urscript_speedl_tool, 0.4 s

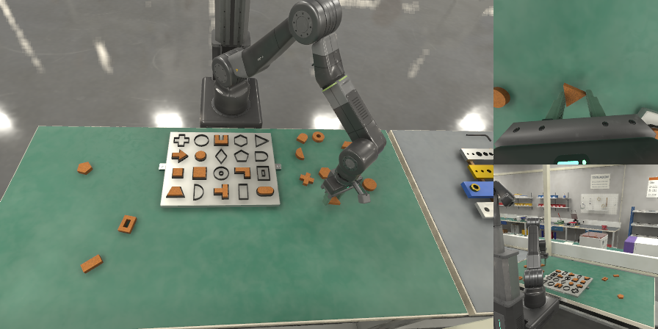R 338 813 474, 0 100 0, -90 0 -44, 39. Base. Camera 853, 6 80 59, 100 -7 0

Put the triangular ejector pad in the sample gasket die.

speedl(in_tool([-0.198, 0.060, -0.062, -0.01, 0.00, -0.40]), a=5)
rq_move(254)
set_base([0.000, 0.000, 0.000])
